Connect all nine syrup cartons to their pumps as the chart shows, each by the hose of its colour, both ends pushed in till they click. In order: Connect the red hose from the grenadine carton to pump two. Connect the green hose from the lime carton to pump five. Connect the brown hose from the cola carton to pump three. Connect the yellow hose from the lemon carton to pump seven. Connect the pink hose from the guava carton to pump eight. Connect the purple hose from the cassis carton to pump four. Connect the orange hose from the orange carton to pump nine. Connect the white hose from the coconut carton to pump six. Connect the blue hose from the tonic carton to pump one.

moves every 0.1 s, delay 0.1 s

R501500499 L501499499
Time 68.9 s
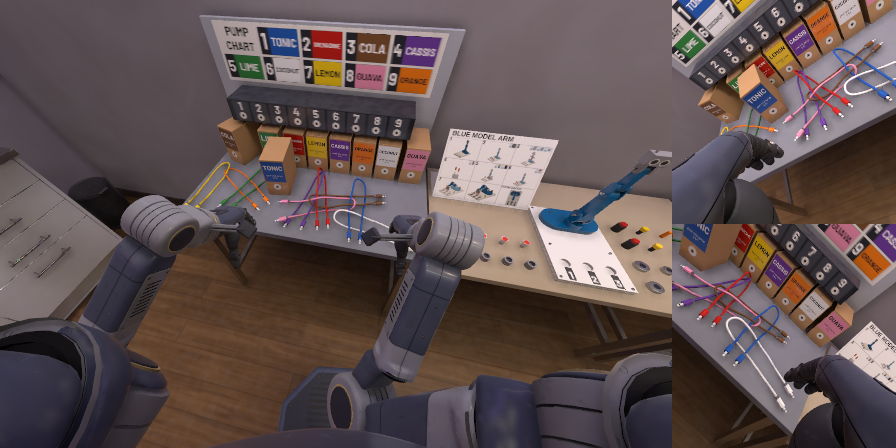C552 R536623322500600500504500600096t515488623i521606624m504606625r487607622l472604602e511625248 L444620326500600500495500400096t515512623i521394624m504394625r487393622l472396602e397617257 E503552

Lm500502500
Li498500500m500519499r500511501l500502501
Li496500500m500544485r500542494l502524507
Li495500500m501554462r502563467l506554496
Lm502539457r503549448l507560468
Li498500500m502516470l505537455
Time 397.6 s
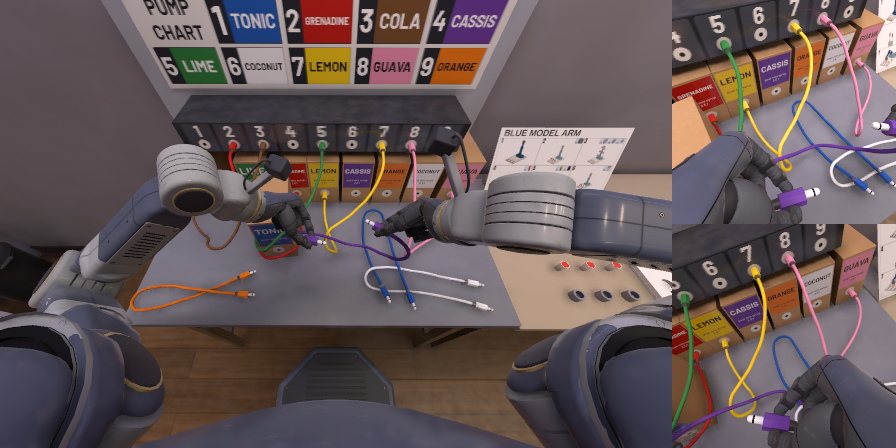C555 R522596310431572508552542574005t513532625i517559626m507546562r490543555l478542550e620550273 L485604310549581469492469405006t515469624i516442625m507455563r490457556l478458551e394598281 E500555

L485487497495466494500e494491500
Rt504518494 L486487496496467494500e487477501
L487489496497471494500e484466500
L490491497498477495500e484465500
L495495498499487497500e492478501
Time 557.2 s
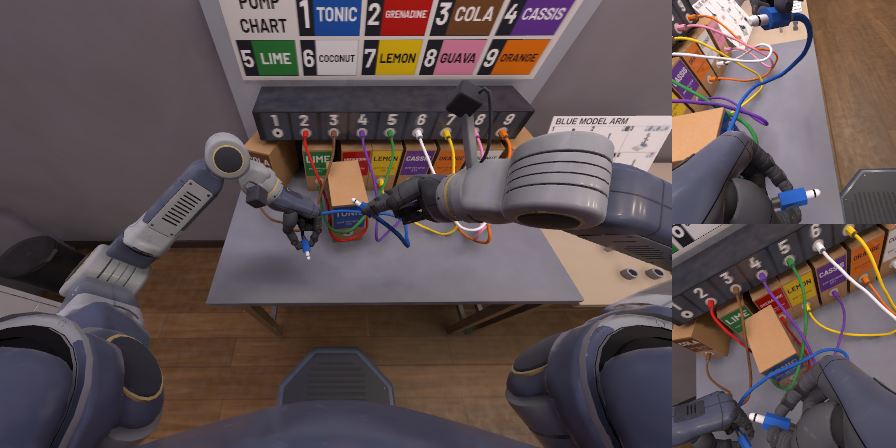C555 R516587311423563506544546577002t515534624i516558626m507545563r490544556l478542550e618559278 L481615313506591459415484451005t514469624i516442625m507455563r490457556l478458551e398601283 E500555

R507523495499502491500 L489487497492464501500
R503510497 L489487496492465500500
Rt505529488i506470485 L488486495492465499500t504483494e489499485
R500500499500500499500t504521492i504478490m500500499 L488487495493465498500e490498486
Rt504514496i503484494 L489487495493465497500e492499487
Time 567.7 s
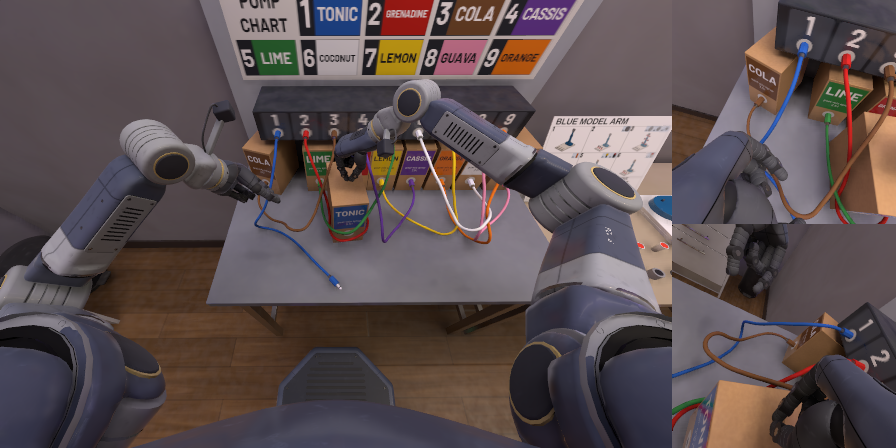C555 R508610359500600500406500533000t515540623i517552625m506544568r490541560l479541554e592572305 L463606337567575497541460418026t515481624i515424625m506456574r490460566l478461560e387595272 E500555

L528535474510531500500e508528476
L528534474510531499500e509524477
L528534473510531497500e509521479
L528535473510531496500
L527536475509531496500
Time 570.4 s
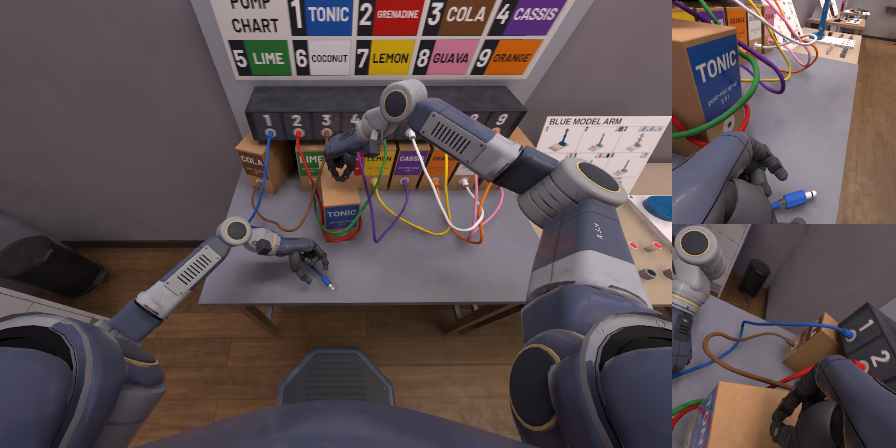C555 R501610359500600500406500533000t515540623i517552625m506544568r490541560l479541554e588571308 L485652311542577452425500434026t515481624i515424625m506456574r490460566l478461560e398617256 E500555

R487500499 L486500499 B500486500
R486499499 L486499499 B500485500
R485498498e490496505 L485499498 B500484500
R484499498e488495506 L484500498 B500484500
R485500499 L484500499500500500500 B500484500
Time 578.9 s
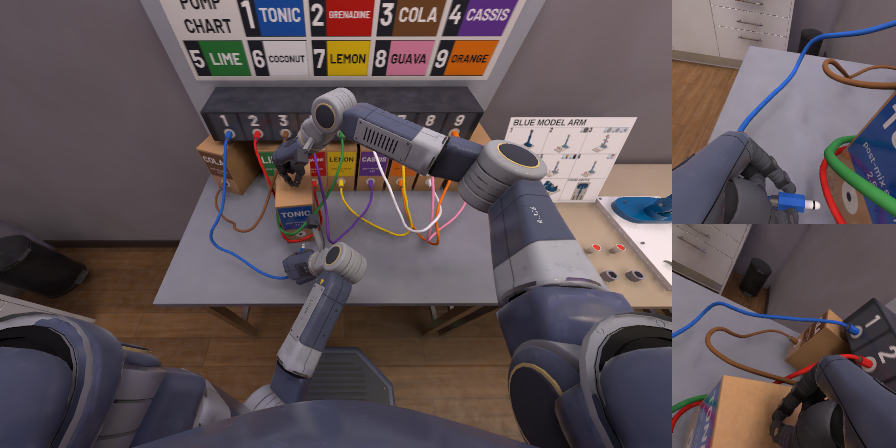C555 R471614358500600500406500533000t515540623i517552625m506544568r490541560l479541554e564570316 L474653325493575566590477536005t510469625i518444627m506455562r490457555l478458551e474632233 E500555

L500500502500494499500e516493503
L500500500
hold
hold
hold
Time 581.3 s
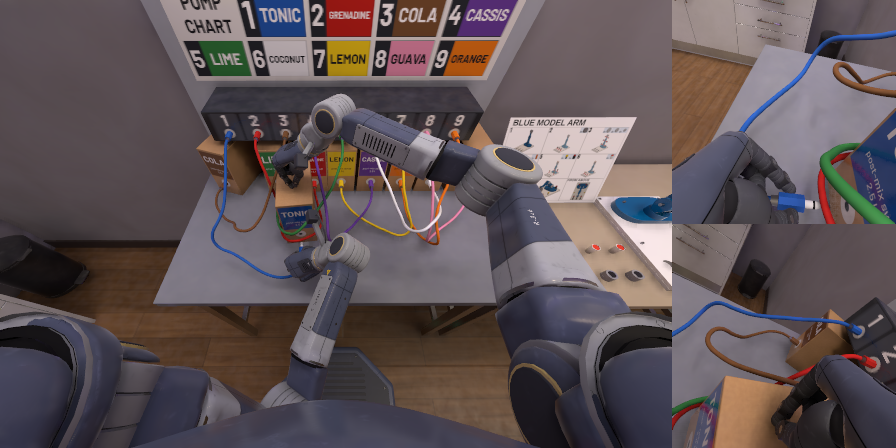C555 R470616359499600500406499533000t510544622i517548624m506545563r490543556l478542551e564572316 L473653327488575565586476544005t510469625i518444627m506455562r490457555l478458551e481629235 E500555

L498499506e510495503
L498499509499499500500e516492504
L499500510e516491507
L499498509e512493507
Rt508522490i505478488m500501498r500501498l500501498 L499496507
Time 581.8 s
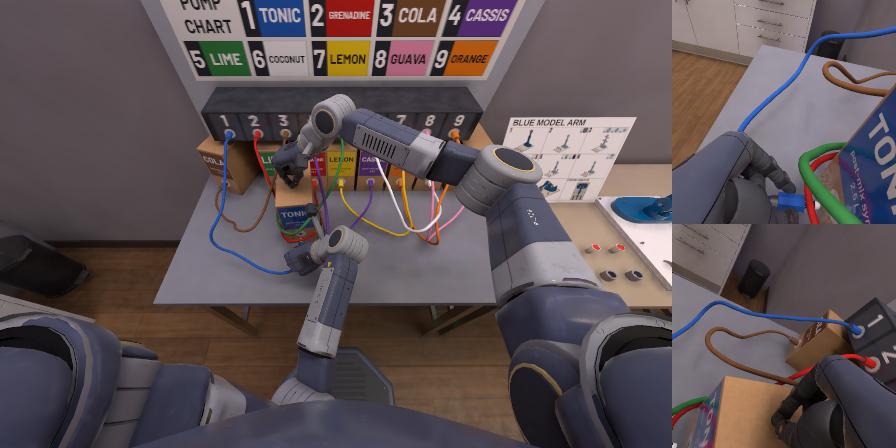C555 R470616359498600500406498533000t510544622i517548624m506545563r490543556l478542551e564572316 L473653331488576564586476545005t510469625i518444627m506455562r490457555l478458551e486626237 E500555

Rt506513495i503487494m500501497 L498496505500500500500
Rt505505498i502495498r500501498
Rm500499500r499500500 L500499502
R502509499t506517493i504484493m500499503r500499502l501499502 L499499504
Rt505519492i503482491m500499504r500499503l501499503 L499500505
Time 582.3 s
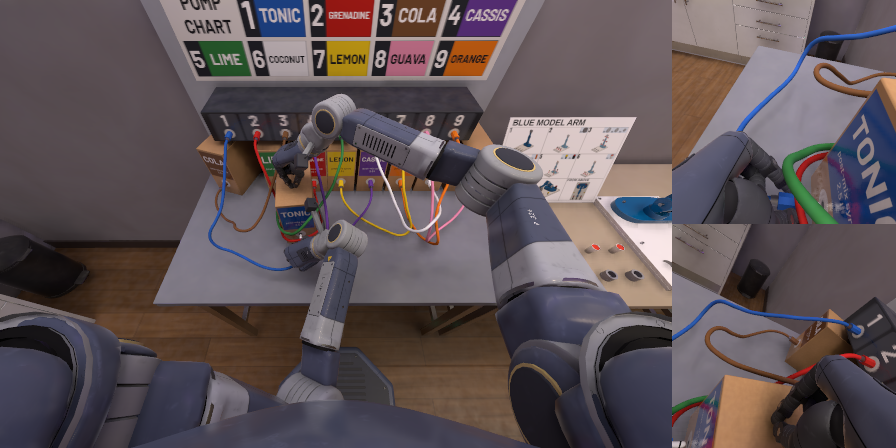C555 R470616359499600501406498534000t512541623i518549625m506545561r490544554l478543549e564572316 L472652333488576564586476545005t510469625i518444627m506455562r490457555l478458551e489625239 E500555

Rt506520492i504482491r500499503l501499503 L499500505
Ri504482491m500500502 L499500504
Rt507521492i504480490 L500499502
Rt507522491i504479489
Rt507523490 Lt507477493i502523490
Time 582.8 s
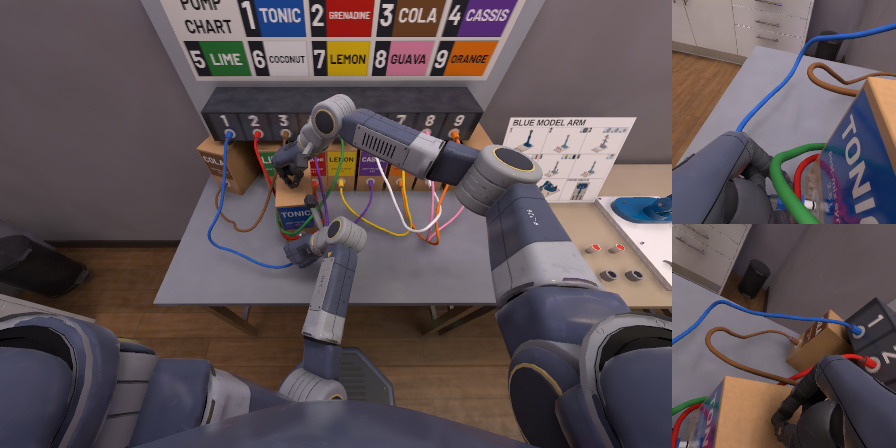C555 R470616359499600501406499533000t510543623i517548625m506545565r490543558l478541553e564572316 L472652335487576564586476545005t510469624i518444627m506455562r490457555l478458551e490624241 E500555

Rt508523490i505477488 Lt508474491i503526488
Rt508524489i504476487 L500500502t508469488i504531484
Ri505476486m500500499r500500499l500500499 L500500505t508477493i504524490
Rt509525488i505475486 L500500507t508479494i504521492e509493505
L500500509t509476492i504525489e512491505
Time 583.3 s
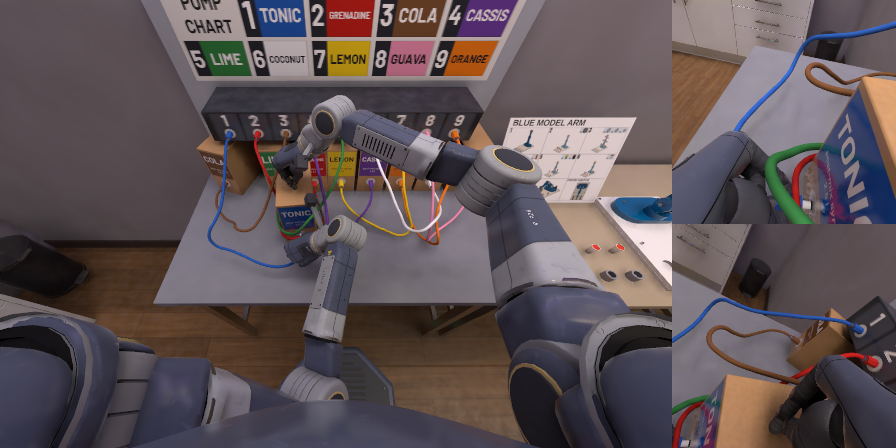C555 R470617359499600500406499533000t509553619i519537619m506545564r490543557l478541552e564572316 L472652336487576563586476546004t508468624i516443627m506455562r490457555l478458551e491624242 E500555

R500506499 L499501508t509473490i506529487e509494505
R500507499t509517491i503485490m500500499r500501499 Lt509470488i506533484
R499507500l500500499 Lt510468487i507536482
R499508500 Lt511465484i508538479
Rm500499499
R498509500t509515492i503487491 L500501502500501499500t511468487i507535482m500501501r500501501l501501501
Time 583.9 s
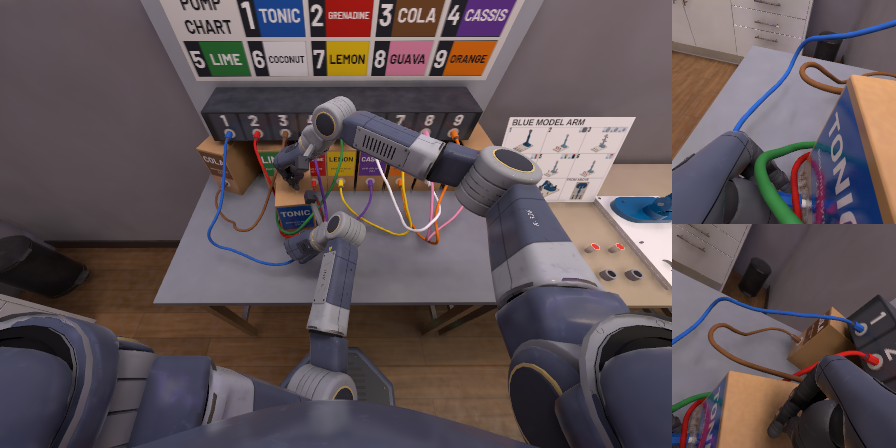C555 R470617359499600501406499533000t509555617i520535618m506546564r490543556l478541551e564572317 L471652339487576563586477546003t507467624i516443627m506455562r490457555l478458551e493621243 E500555

Rt509516492 L500501500t509483494i503519491m500500502r500502504l500500502
L500501498500502500500t508499500i500499498m500503507r500502507l501503505
Rl501501500 L500501495500504500500t507505501i500492499m500501510r500502508l500502504
L500501493500507499500t507505501i500492499l500501503
L499501493500511499500t505506500i499493499m500499504r500501503l500500502
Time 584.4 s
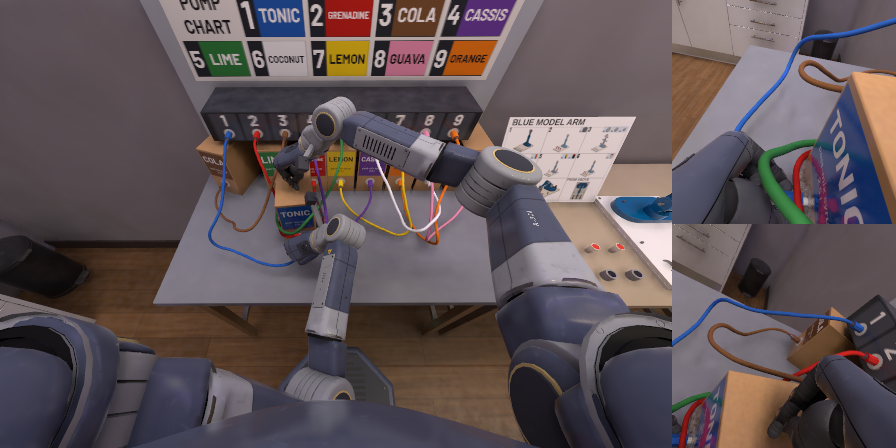C555 R470617359499600501406499533000t509555617i520534618m506546564r490543556l478542551e564572316 L472652337490576564587476543006t512469624i516438626m506457569r490459562l479460555e492622241 E500555

L498501494500514500500i499497500m500500502r500500502
L498501494500515500500i499500500l500500502
L499501494500515500500t500501500
Rt508509496i502494496m500500498r500501498l500501498 L499502495499513500500t498499500i500501500
Rt507501500i500502501 L498501497499509500500l501500501e481508495
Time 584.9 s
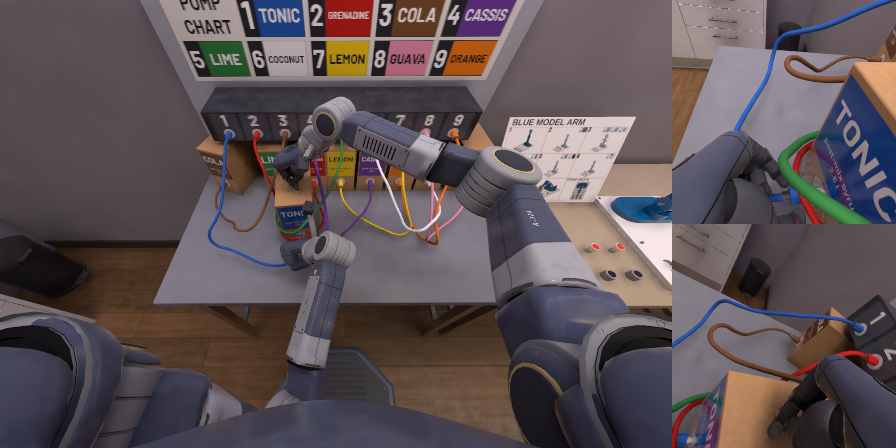C555 R470617359499600501406499533000t509555617i520534618m506546564r490543556l478542551e564572317 L473652334506576565595476519014t517474624i515433625m506457574r490460566l478460558e481628232 E500555

Rt506493504i499509504m500501497r500501498l499501498 L498500498500504500500t499498500
Rt507503500i501499499m500499499l500499501 Li500501500
Rt508514494i503488492m500499501r500499501 Ll500501501
R500509499t509517491i504485490l501499502
Ri503487492
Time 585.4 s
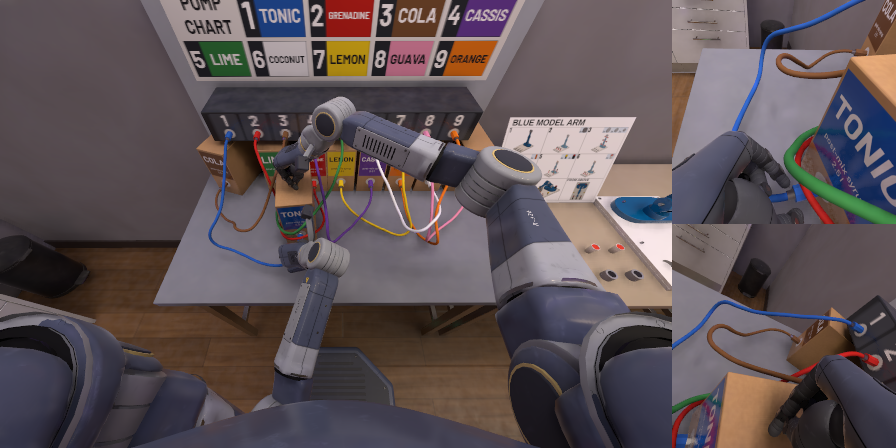C555 R470617359499600501406499533000t509554618i520535618m506546562r490544554l477542550e564572317 L473653333511576564596476511012t515472624i515434625m506457574r490460566l479460559e476631231 E500555

Rt509515492
L498501501
Ri503488492
Rt509514493
hold
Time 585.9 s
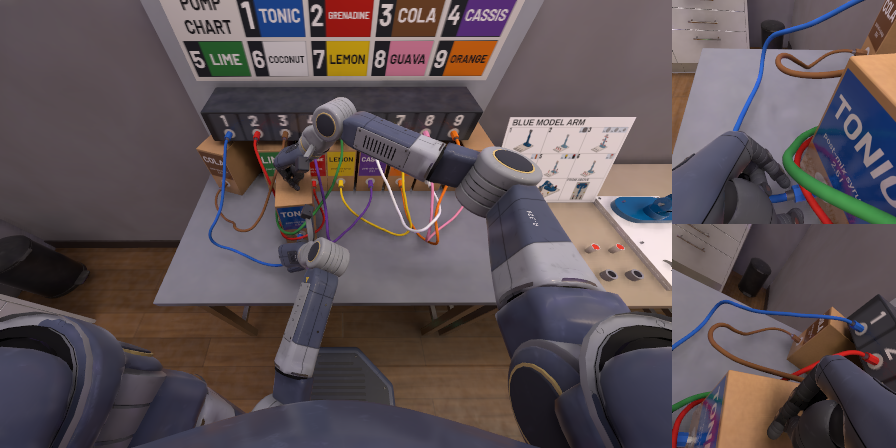C555 R470618359499600501406499533000t509556616i520533618m506546562r490543556l478542551e564572316 L473653333511576564596476512012t515472624i515434625m506457574r490460566l478461560e476631231 E500555

hold
hold
hold
hold
L498500499t499497500i500503500
Lt500496500i501505500
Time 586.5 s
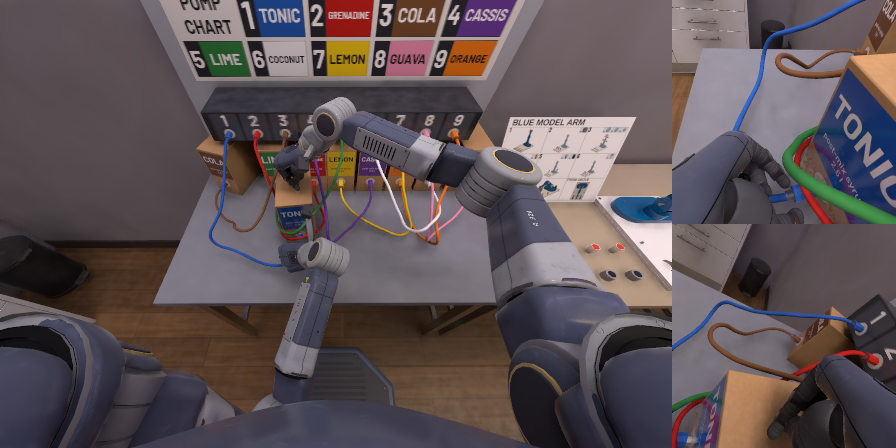C555 R470618359499600501406499533000t509556616i520533618m506546562r490543556l478542551e564572316 L473653333511576564596476512012t515472624i515434625m506457574r490460566l478461560e476631231 E500555

L498500499t500496500i501505500
Lt500496500i500505500
Lt500496500i500505500
Lt500496500i500505500
Lt500496500i500500499
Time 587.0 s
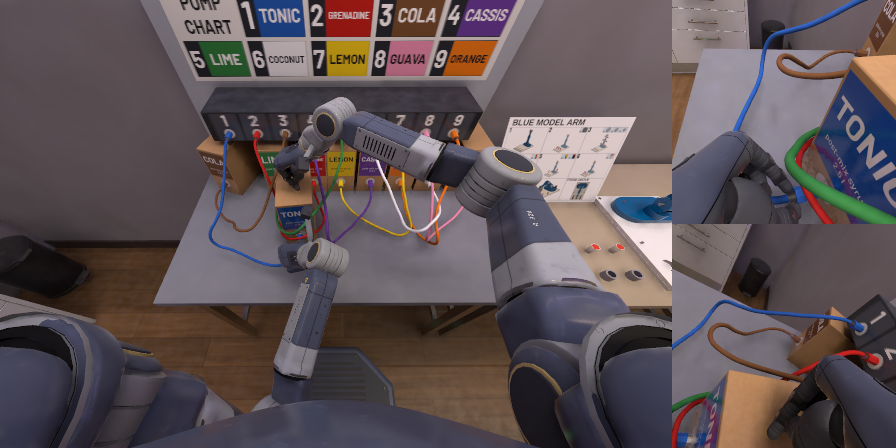C555 R470618359499600501406499533000t509556616i520533618m506546562r490543556l478542551e564572316 L472653333511576564596476512002t515466624i516441626m506457574r490460566l478461560e476631231 E500555

Lt500496500i500499499
L498500502t500494498i501509498
L498500505t502483493i504522493m500500497r500500497l501499498
L498499507500499500500t504472487i506532485
L499498510500498499500t505470486i506532483m500500497r500500497l501500497
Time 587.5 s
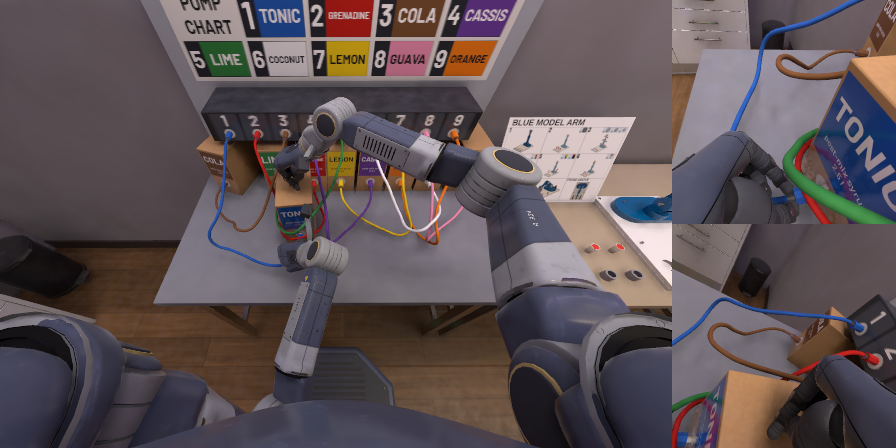C555 R470618359499600501406499534000t509556616i520533618m506546562r490543556l478542551e564572317 L472653333511577563596477512000t514463624i517443626m506456573r490460565l479461559e476631232 E500555

L500499513500497499500t503475489i504528486m500500497r500500497l500500498
L500499514500497500500t505474488i506529486m500500497r500500497l500500498
R499509499 Lt505473488i506530485m500500497r500500497l500500498
L500499507t505472487i506531484m500500497r500500497l501499498
Lt506471486i507533483m500500497l501499498
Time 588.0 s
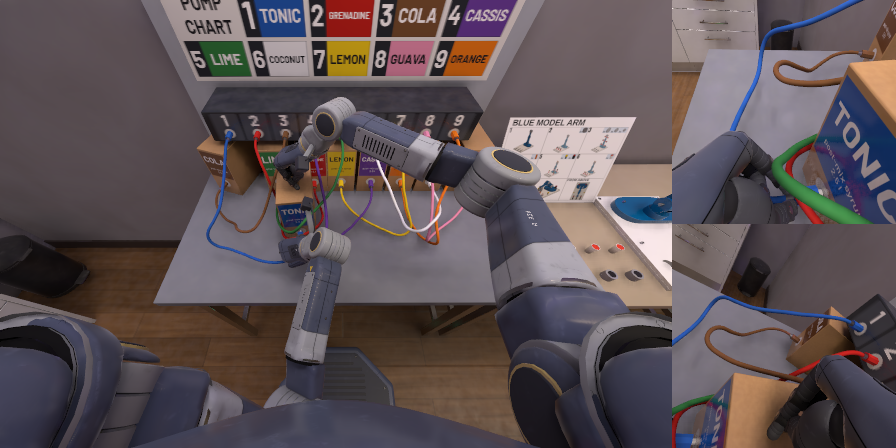C555 R470618360499600501406499534000t509557616i520533617m506546562r490543556l478542551e564573317 L472652336508578562596476518000t513462624i516443626m506456568r490460560l479460555e483628235 E500555

Lt506470485i507533482m500500497r500499498l500499498
R500509497
Lt506469485i507534482m500499498r500499498l500499498
hold
R500510497
R500512496 Lm500500499r500499499
R500514495t509511496i502492495
R500515495t508506499i500497498m500499501r500500501
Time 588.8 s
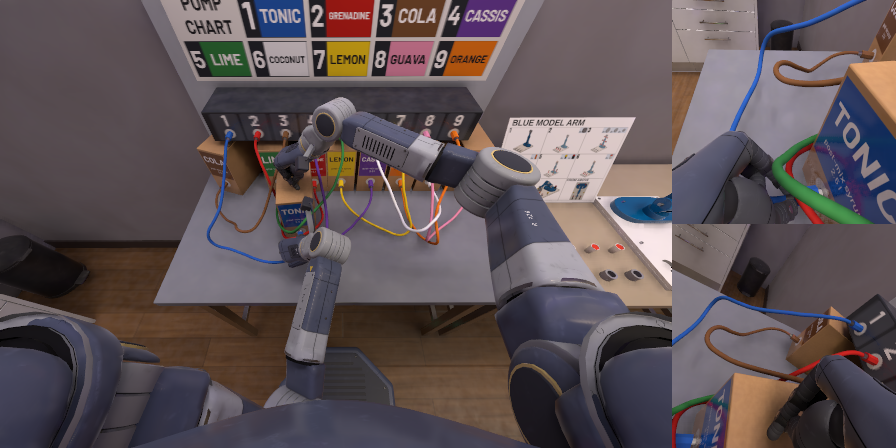C555 R470618360499600501406499534000t509557616i520532617m506546562r490543556l478542551e564573317 L472652336508578562596476518000t513462624i516443626m507455564r490459557l478458551e483628235 E500555

R500516495t508501502i500502501m500498502l501499501 Li507535481m500500499r499498499
Rt508496504i499506504m500498503r500499502l501499502
R500517495t507490506i498511506m500498505r500499503l501499503
Ri498512506m500498506r500499504l501499503
hold
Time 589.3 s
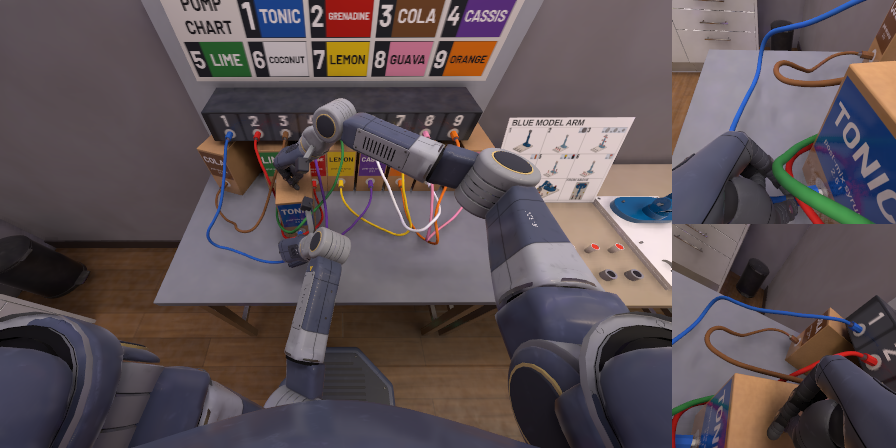C555 R470618360498600502406498534000t508557617i520533618m506545563r490542558l479541553e564573317 L472652336508578562596476518000t513462624i516443626m507455563r490457556l478458551e483628235 E500555

Rm500499506r500499502l500499502
hold
hold
L502500506500497500500
L503499507500494500500
L503499509500495499500
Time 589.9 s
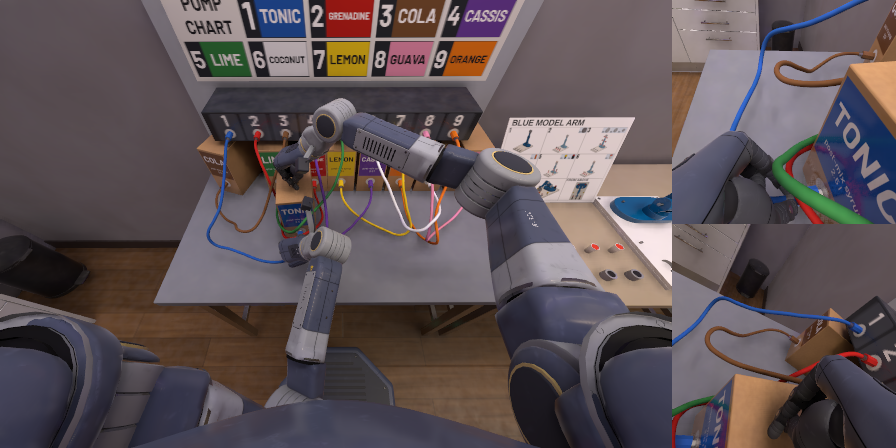C555 R470618360498600502406498534000t508556617i520534618m506544565r490541561l478539556e564573317 L472652336506578562595477520000t513462624i516443626m507455563r490457556l478458551e484627236 E500555

L502500511500497499500
L501500512501499500500
L500500512
hold
hold
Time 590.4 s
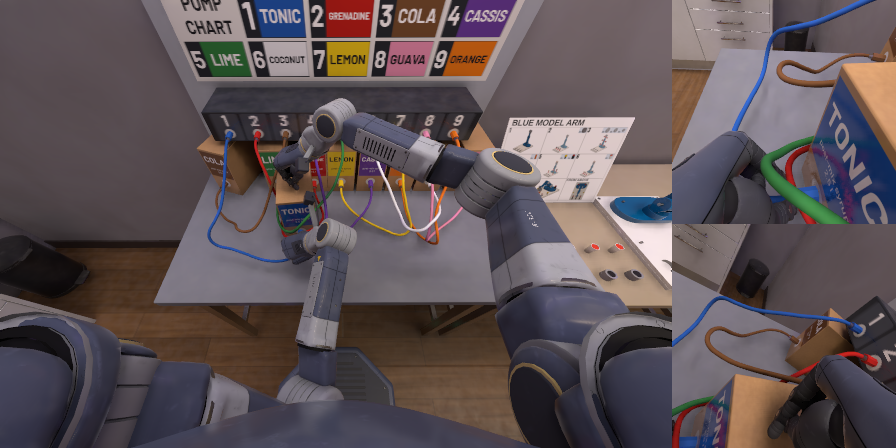C555 R470618360498600502406498534000t508556617i520534618m506544565r490541561l478539556e564573317 L472652338503579561594477526000t512461623i516443626m507455563r490457556l478458551e489625239 E500555

hold
hold
Rt507490506i498512506m500500503r500500501l501500501 L500500507502502500500t507471486i507534482
Rt506481507i496521508r500500502l501500502 L500500506502503500500t505484493i504520491m500501503r500501502l500500501
Rt504469508i495534509m500498506r500499503l500500502 L500501502502505500500t503507500i500496499m500501504r500502506l501502506
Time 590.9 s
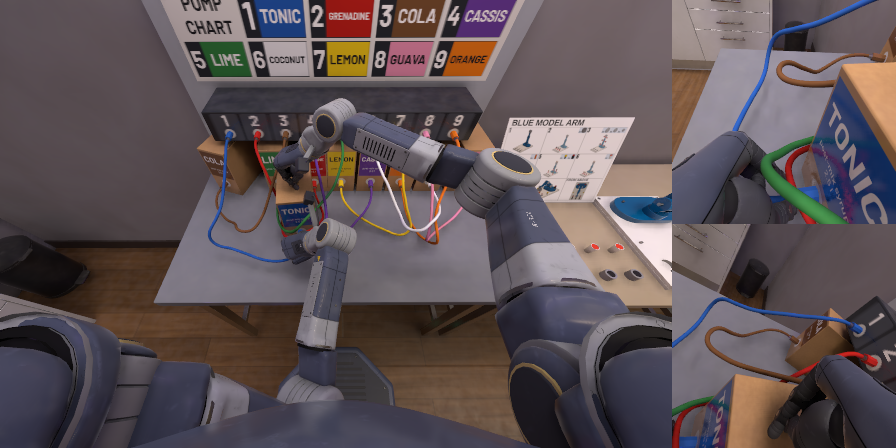C555 R470618360498600502406498534000t508556617i520534618m506545565r490541562l479539556e564573317 L472652338503579561594477526000t512461623i516443626m507455563r490457556l478458551e489625239 E500555

Rt503463508i495538508m500499506r500499503l500500502 L499501499503506500500t502520501i498483499m500500507r500503509l501502507
R501512495t503459508i495541508m500500504l500500502 L498499495502505500500t501521501i497481499m500500506
R503507495t506455508i495546507m500500502r500500502 L498497491501504499500i498484500m500500503r500501504l500501503
R503497495t510457505i496543503m500500502 L498493489t500505500i499495500m500501505
R503488494t511465502i497533500m500500502 L498489488i500501500e491504493
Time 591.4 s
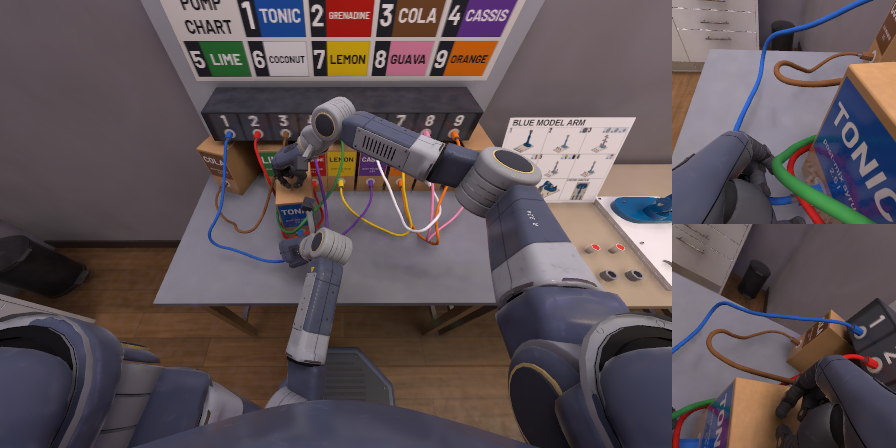C555 R470617358499600501406498533007t510532621i516564623m506544571r490540566l479539559e564572316 L472652335508577563596476517026t515481624i515424625m507456570r490460565l479461559e483628234 E500555

R505477492499502500500t509479499i499511499m500500502 L497483483t500499500
R510470488497505501500t500508501i501489502m500500502 L496477478500501501500
R521471482494509501500t496518501i501482502e522485496 L492472476500506501500
R530475479491513501500t496518501e532484492 L487471478500512500500
R534480479490514502500t497509500i500493500 L482477484500519500500
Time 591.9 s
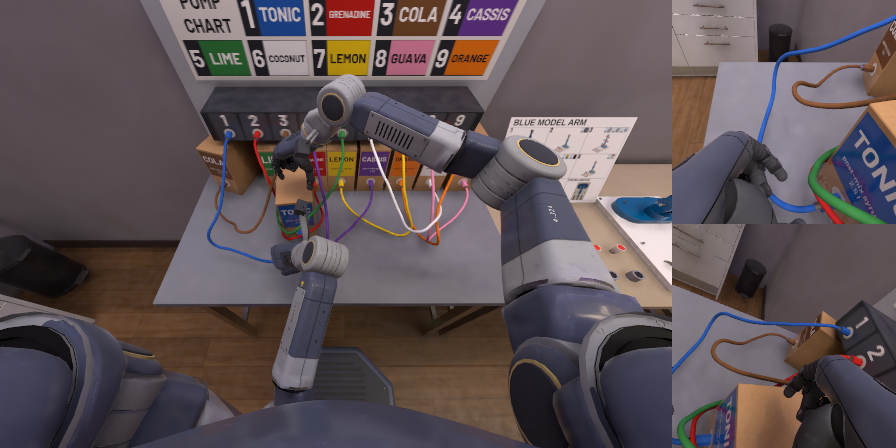C555 R477604351498600494410501543034t517512625i515580625m506544574r490540566l479539559e575564314 L470639324512577562597476510026t515482624i515425625m507457574r490460566l479461559e474631226 E500555

R534483479490514503500i500497500 L479481491500525501500
R534483479489515503500 L477481495500529500500e476504492
R536484478489515503500 L475481495500531500500e498498490
R538487478490514504500 L475481494500531501500e502499502
R538492480491514504500 L476481496501531501500e497505520
